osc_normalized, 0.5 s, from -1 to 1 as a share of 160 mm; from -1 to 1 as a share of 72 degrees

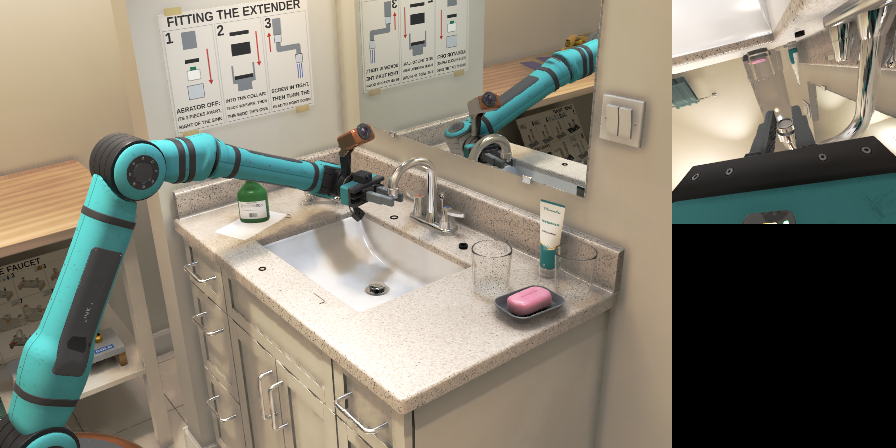R 726 560 103, 85 -53 -1, 53 85 0, 23. Base. Camera 928 -970 733, -20 89 -41, 98 19 -6

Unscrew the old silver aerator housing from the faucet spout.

[-0.001, -0.001, -0.001, 0.003, -0.003, -0.019, 0.35, -0.001, -0.002, 0.000]
